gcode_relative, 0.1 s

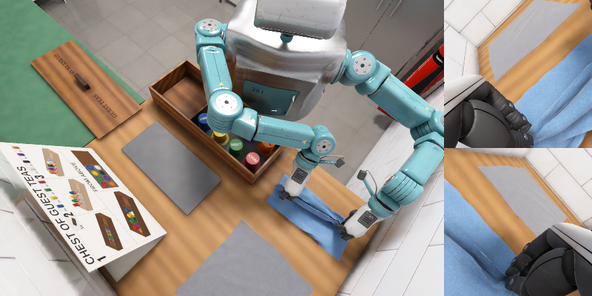R 492 136 38, -1 0 -100, 94 -33 -1, 0, tips 15 44 122, 21 54 124, 3 52 123. L 562 316 35, 0 -1 -100, -90 44 0, 0, tips 14 -38 125, 22 -49 125, 4 -47 124. Base. Camera 775 -49 844, -43 -8 -90, -25 97 3

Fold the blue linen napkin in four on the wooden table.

T1 G91 G1 X2.9 Y-1.4 Z-2.8 A-0.1 B0.1 C-0.3 S0.0
T2 G91 G1 X2.3 Y-0.8 Z-2.3 A0.0 B0.0 C0.3 S0.0
